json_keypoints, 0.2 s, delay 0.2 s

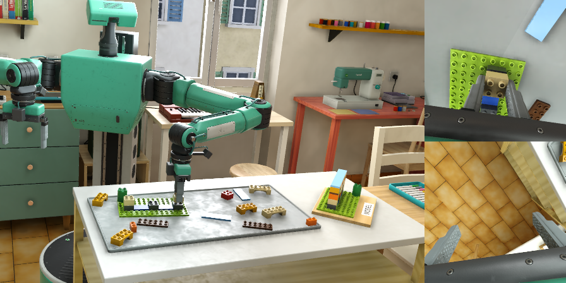R 633 -87 1000, 0 1 -100, 0 100 1, 110. L 530 385 839, 0 0 -100, 95 32 0, 31. Base. Camera 2073 569 1514, -95 -6 -29, -9 99 9
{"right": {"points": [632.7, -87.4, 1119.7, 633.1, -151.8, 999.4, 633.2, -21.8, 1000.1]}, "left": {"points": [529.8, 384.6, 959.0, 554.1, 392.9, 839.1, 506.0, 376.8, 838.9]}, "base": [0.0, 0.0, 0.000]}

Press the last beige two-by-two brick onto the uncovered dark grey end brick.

{"right": {"points": [632.8, -87.3, 1119.7, 633.1, -151.7, 999.4, 633.2, -21.7, 1000.1]}, "left": {"points": [530.1, 384.2, 953.2, 549.8, 390.9, 833.3, 511.0, 377.9, 833.2]}}
